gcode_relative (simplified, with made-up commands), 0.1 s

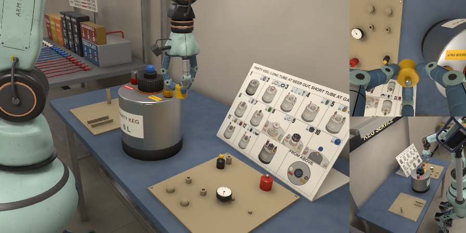R 351 -120 267, 0 0 -100, 38 92 0, 28, tips 0 -22 147, 20 10 148, -19 11 147. Base. Camera -136 -755 556, 53 73 -43, 81 -59 1

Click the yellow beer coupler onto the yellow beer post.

G91 G1 X3.5 Y18.6 Z12.5 A0.1 B0.1 C0.5 S14.4
M100 (thumb) 0.0 1.5 -0.5
M100 (index) -1.0 -0.1 -1.1
